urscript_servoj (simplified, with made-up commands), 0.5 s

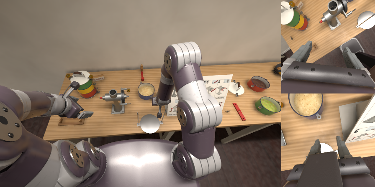R joints -12 37 16 127 18 -22 -7, 422 -140 139, 39 -4 -92, 1 -100 5, 50. L joints 33 -13 8 148 45 28 64, 302 259 342, 42 -12 -90, -65 -73 -20, 94. Torso joints 896. Base. Head -3 56. Camera 13 -2 861, 56 -3 -83, -5 -100 0
right: servoj([-0.2024, 0.6430, 0.2773, 2.2093, 0.3073, -0.3868, -0.1240])
right: rq_move(120)
left: servoj([0.5780, -0.2312, 0.1326, 2.5791, 0.7882, 0.4840, 1.1179])
left: rq_move(0)
set_torso([0.896])
set_base([0.000, 0.000, 0.0000])
set_head([-0.0504, 0.9705])

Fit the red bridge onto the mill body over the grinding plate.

right: servoj([0.1791, 0.4792, 0.2221, 2.2979, 0.1841, -0.1819, -0.3154])
left: servoj([0.5754, -0.2319, 0.1318, 2.5802, 0.7866, 0.4816, 1.1216])
set_base([0.000, 0.000, 0.0002])
